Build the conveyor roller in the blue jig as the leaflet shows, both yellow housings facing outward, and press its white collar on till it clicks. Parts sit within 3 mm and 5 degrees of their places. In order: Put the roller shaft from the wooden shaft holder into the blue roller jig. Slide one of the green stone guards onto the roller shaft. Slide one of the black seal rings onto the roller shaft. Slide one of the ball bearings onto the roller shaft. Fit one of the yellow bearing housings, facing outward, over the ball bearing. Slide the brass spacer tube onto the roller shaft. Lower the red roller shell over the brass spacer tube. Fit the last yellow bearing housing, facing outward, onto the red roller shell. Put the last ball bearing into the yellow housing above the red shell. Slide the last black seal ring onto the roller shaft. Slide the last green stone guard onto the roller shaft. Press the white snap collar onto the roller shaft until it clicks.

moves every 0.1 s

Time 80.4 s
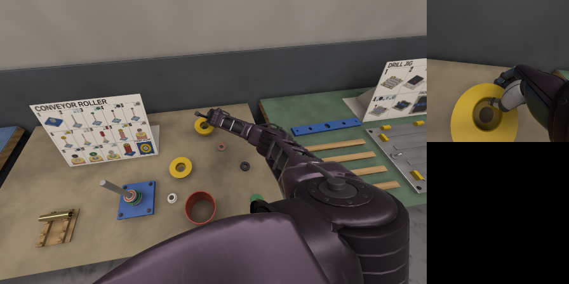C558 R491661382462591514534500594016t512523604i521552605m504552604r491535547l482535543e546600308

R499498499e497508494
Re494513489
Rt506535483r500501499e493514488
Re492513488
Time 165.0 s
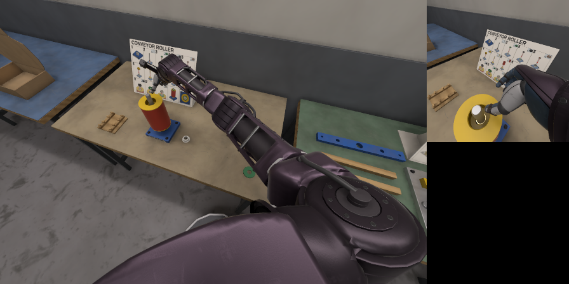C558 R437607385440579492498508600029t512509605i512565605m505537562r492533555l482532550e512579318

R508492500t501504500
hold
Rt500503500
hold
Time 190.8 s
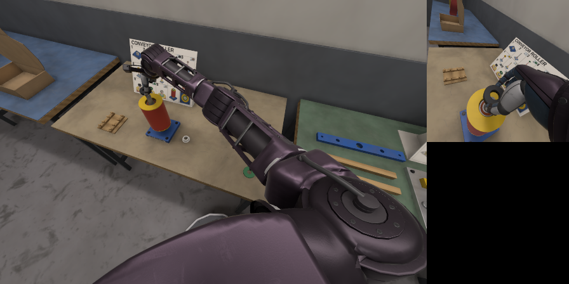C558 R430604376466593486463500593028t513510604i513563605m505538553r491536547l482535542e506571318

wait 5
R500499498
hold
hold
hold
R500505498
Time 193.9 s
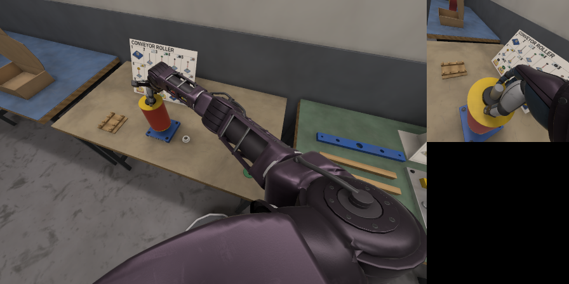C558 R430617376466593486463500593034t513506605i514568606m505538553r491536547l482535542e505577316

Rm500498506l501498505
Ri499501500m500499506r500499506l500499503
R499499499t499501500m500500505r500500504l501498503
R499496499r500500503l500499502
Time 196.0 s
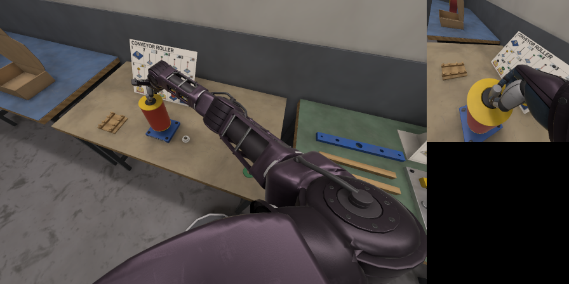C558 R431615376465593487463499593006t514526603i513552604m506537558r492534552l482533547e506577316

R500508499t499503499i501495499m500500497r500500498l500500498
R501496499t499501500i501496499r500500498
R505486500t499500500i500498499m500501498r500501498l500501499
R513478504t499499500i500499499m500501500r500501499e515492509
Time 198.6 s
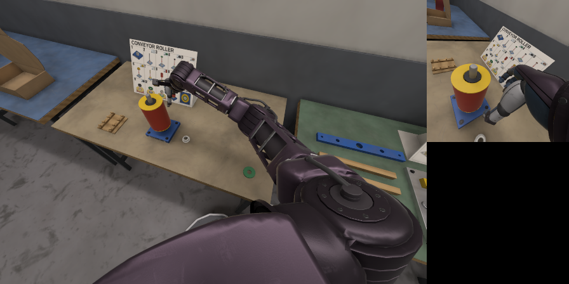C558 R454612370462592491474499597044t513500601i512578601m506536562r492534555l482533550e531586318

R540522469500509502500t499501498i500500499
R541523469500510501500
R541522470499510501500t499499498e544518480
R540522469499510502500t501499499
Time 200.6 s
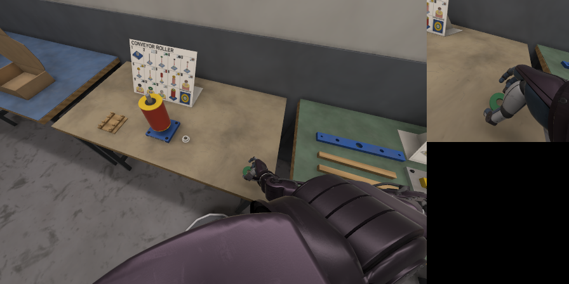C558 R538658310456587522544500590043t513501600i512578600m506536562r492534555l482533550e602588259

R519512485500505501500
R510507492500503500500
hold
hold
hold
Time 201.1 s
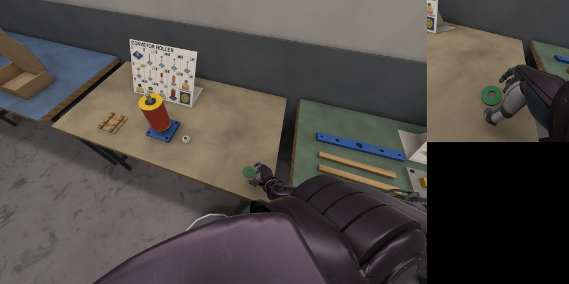C558 R542660307456587524547500588043t513501600i512578600m506536562r492534555l482533550e603586255

hold
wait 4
R498500502
hold
hold
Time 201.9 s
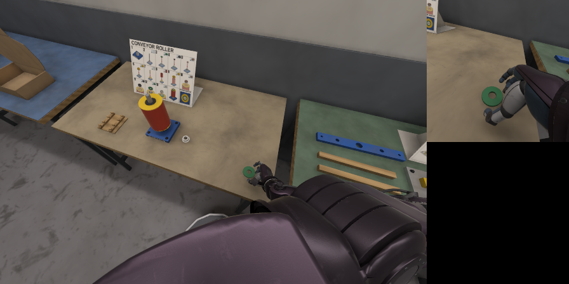C558 R542660307456587524547500588043t513501600i512578600m506536562r492534555l482533550e603587255

hold
R498508508500501500500
R498516515
R498520515
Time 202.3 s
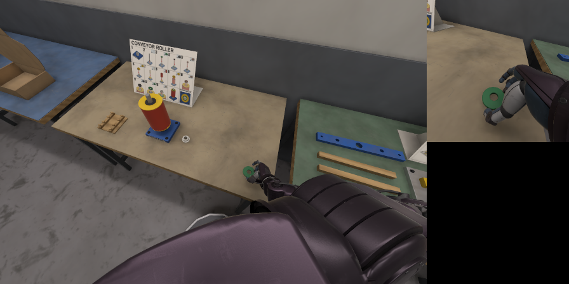C558 R542665311456587524548500588043t513501600i512578600m506536562r492534555l482533550e601590255

R499519511e492512503
R500517505
R501514501
R500509499
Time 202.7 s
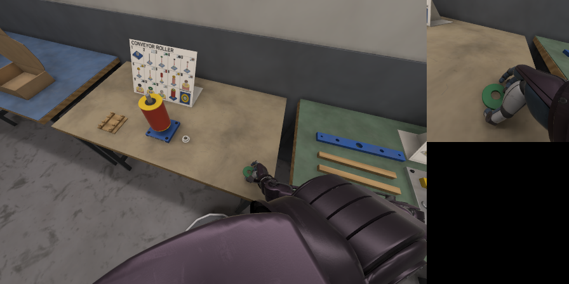C558 R542671313456586524547500588043t513501600i512578600m506536562r492534555l482533550e598595255

hold
R499502500
hold
Rt498502498i500495495
R498503501t499505494i500495494
R498504501i500495494
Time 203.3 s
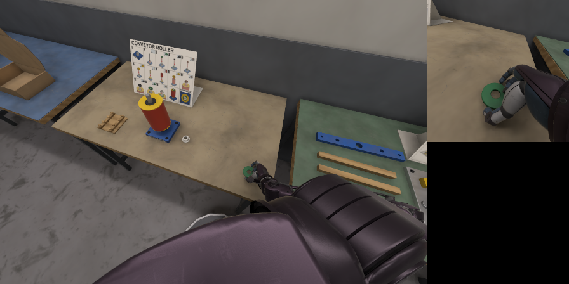C558 R542672313456587524547500588040t514503598i513573597m506536562r492534555l482533550e597595255

R498504502t498505495i500496495
R498503501t499504496i500495497
R498502501t499503499i500499500
Rt499503502i500497501m500500499
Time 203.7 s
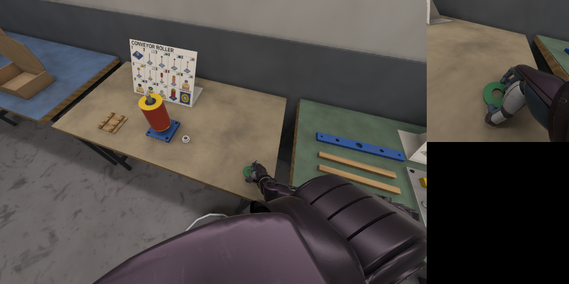C558 R542673314456587524548500588033t514507592i513571592m506536562r492534555l482533550e597596255

Rt499504502i500496501m500500498r500500498l501500499
Ri500494498m500500497l501500498
Rt500505499m500500497r500500497
Ri501495498m500500497l500500498
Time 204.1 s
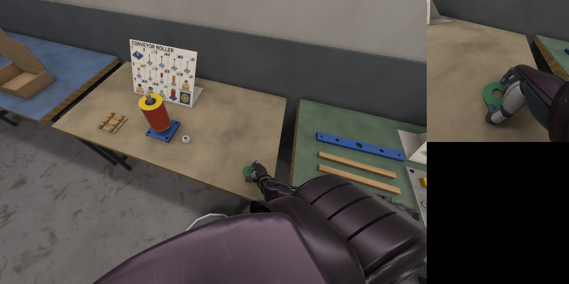C558 R542673314456587524548500588033t514507593i513569592m506536560r492534553l483533548e597596255

hold
R499498500
R499493500t499505500m500500499r500501499l500501499
R498485501
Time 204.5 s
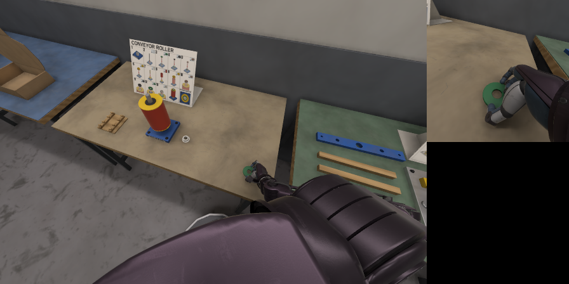C558 R541672314456587524548500588032t514508593i513569592m506536558r492534552l482533547e597596255

R494478503500499500500t499506499i500495499m500501499r500501498
R483473510500496500500t500507499i500494499m500501498l500500499
R472471518500493500500e499496524
R464470524500492500500t501508499i501492499m500500498r500501498l500500498e494501528
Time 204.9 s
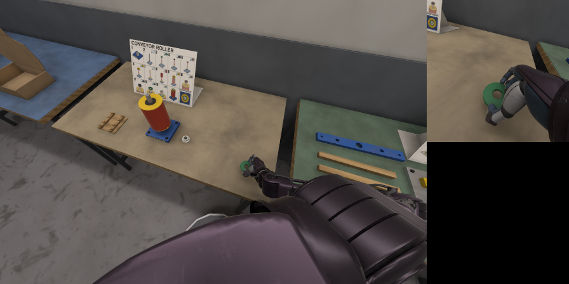C558 R535661318455587522543500590032t513508593i513569592m506537556r492535550l482534546e599592261

R461471526500491500500e490505528
R460471525500491500500t501509499i501491498m500500498r500501498e487507528
R460470525500491500500
R460470525500490500500i501492498m500501498r499501498l500501499
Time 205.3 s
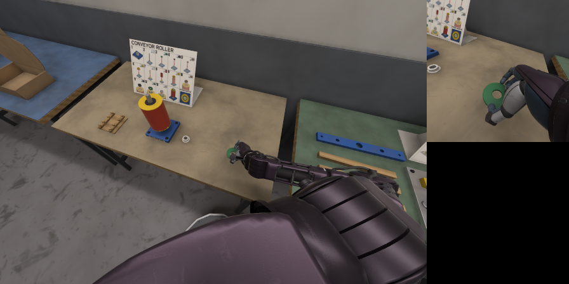C558 R521650327453587517533500594032t514508593i513569592m506537554r492536548l482534544e593596273

R460470525500490500500
R460470526500491500500
R460470526500491500500
R461471525500491501500
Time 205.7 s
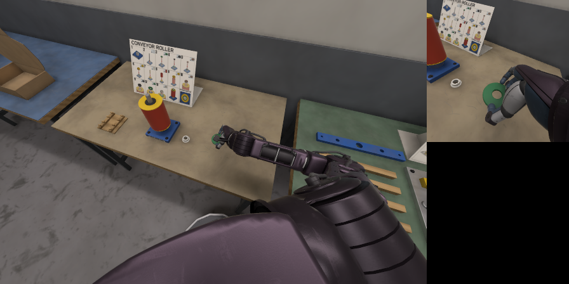C558 R502636339451587509518500598033t514508593i513569592m506538553r491536547l482535543e583599286

R460470525500491501500e471498534
R461470525500491500500
R461470525500491500500
R461470525500491500500
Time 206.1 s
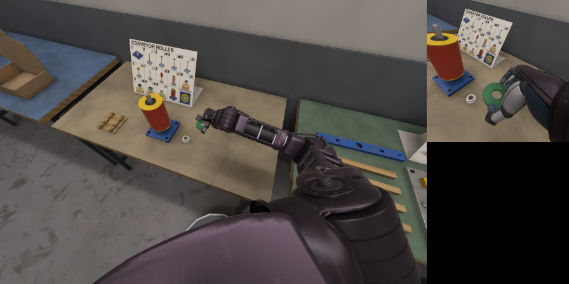C558 R486624349450587502505500600033t514508593i513569592m506538553r491536547l482535543e569598300

R460470524500491500500
R461470524501491500500
R460470524501491500500
R461470524500491500500
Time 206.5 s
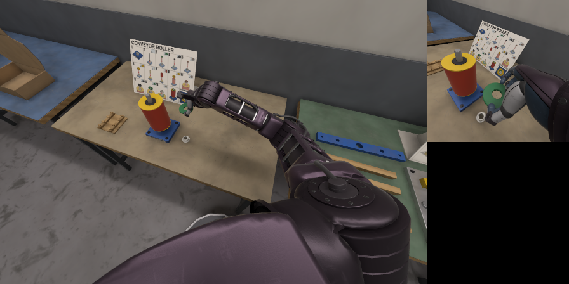C558 R472613358451587496493500600033t514508593i513569592m506538553r491536547l482535543e553593311

R461470524500491501500
R461471524501491501500
R459473524501491500500
R454482521501491500500
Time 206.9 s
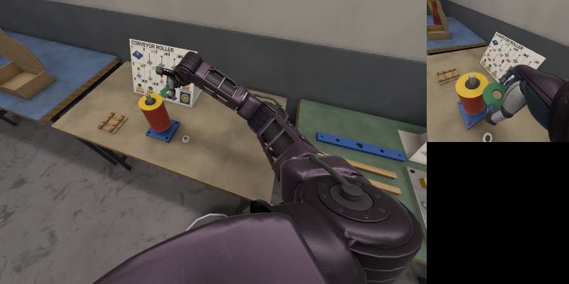C558 R453600370452587488477501597033t514508593i513569592m506538553r491536547l482535543e535583320

R451493516500491500500
R452505511501492500500
R456514507501493500500
R471521504501496500500
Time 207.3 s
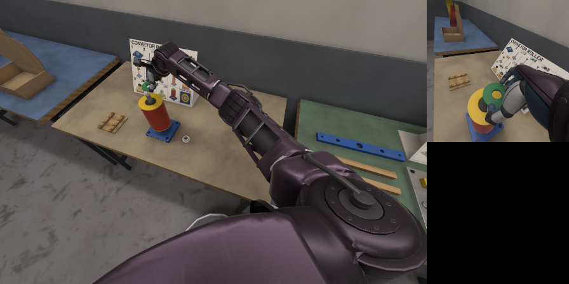C558 R433600376454587482464501593033t514508593i513569592m506538553r491536547l482535543e514575320

R487522501
R497514500501500501500
hold
R500501499
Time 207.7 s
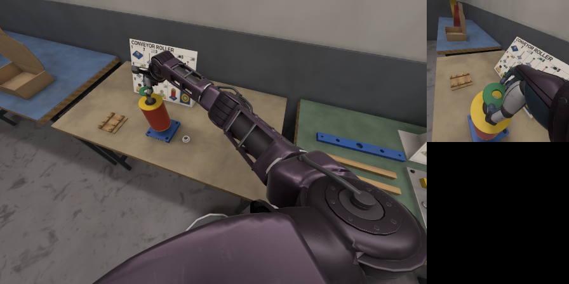C558 R430606376453586481463500593033t514508593i513569592m506538553r491536547l482535543e510575318

hold
hold
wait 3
R500500498
R501499497
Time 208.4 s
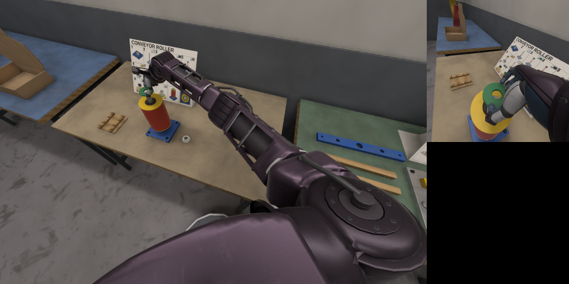C558 R430606376453586482463500593033t514508593i513569592m506538553r491536547l482535543e510575318

hold
hold
hold
R498504498499500499500
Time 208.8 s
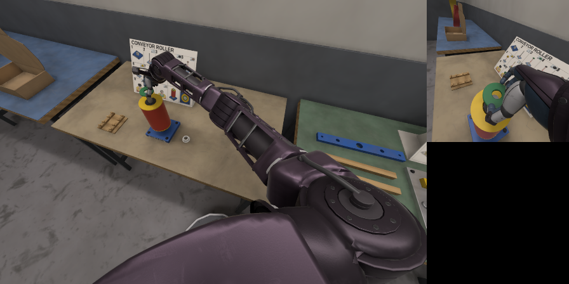C558 R430606376453586482463500593033t514508593i513569592m506538553r491536547l482535543e510576318

R498509497
R498510497499500499500
R499508498
R499508499
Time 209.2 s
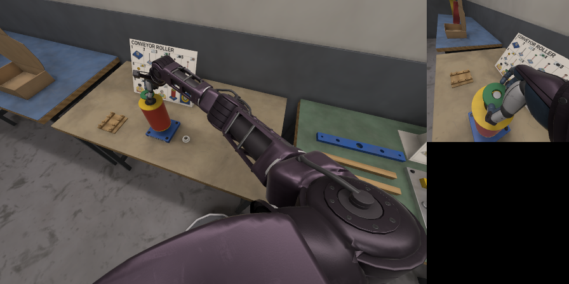C558 R430610375454587480463502593033t514508593i513569592m506538553r491536547l482535543e509576317

R500510499
R499511499
R499511499
R499512499
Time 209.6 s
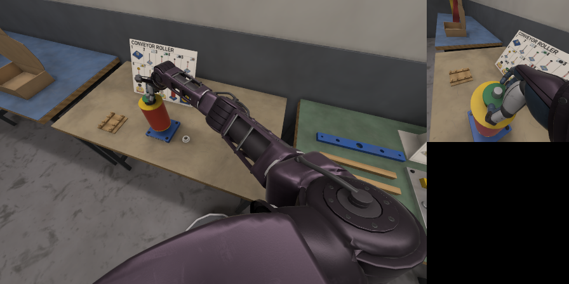C558 R430614375454587480463502593033t514508593i513569592m506538553r491536547l482535543e508578316

R500512499
hold
hold
hold
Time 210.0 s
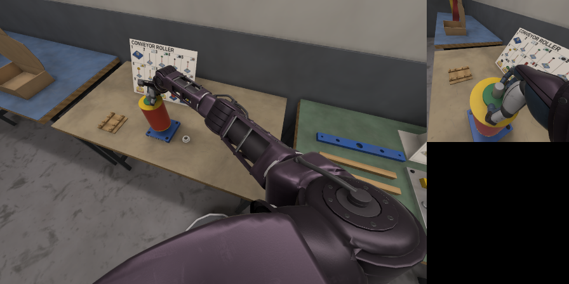C558 R430618376454587480463502593033t514508593i513569592m506538553r491536547l482535543e507579316

hold
R499500498t501509499i501493501
Rt501506504i500499507m500499501
Rt500498510i499512512m500499504r500499502l500500501
Rt498487511i499515511m500499507l501498502
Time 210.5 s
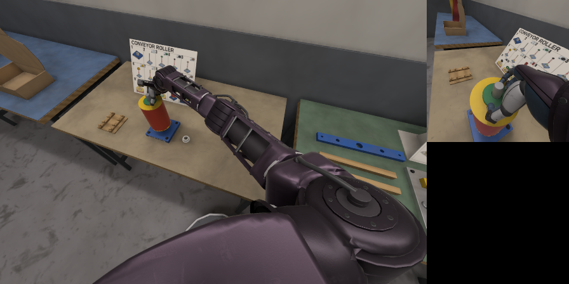C558 R430618376454587480463502593032t514510597i512571599m506537554r491536547l481535543e507579316

R499501499t498481507i500518505m500501506r500498507l501498505
Rt499485501m500500505l501498506
Rt499490498m500500504
Rt499494498i501502499r500499502l500500502
